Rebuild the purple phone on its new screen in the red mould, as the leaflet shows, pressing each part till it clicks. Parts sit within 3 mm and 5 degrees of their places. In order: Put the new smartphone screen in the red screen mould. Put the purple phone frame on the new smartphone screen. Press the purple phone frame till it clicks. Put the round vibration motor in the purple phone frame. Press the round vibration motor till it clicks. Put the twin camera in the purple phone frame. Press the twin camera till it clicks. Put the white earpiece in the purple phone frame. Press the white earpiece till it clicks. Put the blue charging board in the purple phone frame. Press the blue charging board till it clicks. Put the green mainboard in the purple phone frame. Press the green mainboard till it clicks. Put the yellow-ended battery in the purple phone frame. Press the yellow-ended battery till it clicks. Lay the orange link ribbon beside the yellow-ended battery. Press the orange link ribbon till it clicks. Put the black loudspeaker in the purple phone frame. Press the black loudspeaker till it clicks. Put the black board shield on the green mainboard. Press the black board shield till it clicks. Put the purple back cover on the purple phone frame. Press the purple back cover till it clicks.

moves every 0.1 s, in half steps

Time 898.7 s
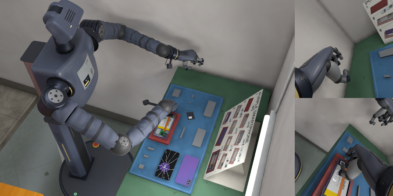C551 R509875530496600502532500595006t518531607i518562608m506543573r490540565l479539559e458812444 L552848589545589504411545501023t516480606i517427608m507457574r490460566l479461559e446822639

R515494494497500494500t500503500i501495500
R515494494499500494500i501495500m500500501
R508496497499500496500t500502500
R502498498t500502500
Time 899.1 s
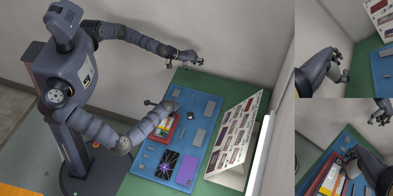C551 R512874529500600500531500595000t518535607i519557608m506543574r490540566l479539559e459811444 L552848589545589504411545501023t516480606i517427608m507457574r490460566l479461559e446822639

Rt500503500
Rt500500499i500498499
Rt500502498i500496498m500500498r500501498l500500499
Rt500499499i500500499m500501500r500500501l501500500
Rt500502499i500499499m500500499r501500500l500500499
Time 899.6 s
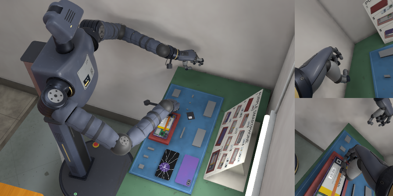C551 R512874529500600500531500595000t518537605i519555607m506544573r490540565l479539559e459811444 L552848589545589504411545501023t516480606i517427608m507457574r490460566l479461559e446822639

Rt500501501i500502501m500500501r500500501l500500501
R500502500t500496501i499507501m500500501
R502508502500502500500t499490502i498511501
R503514504500506500500
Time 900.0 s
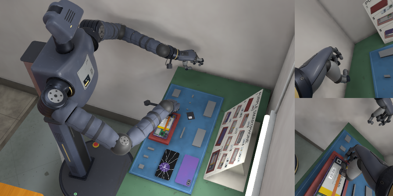C551 R512875529500600500533500595007t517531607i518563608m506544574r490540566l478539560e459812444 L552848589545589504411545501023t516480606i517427608m507457574r490460566l479461559e446822639

R500510502t500495500i499505500
hold
hold
R500500500
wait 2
R500506500
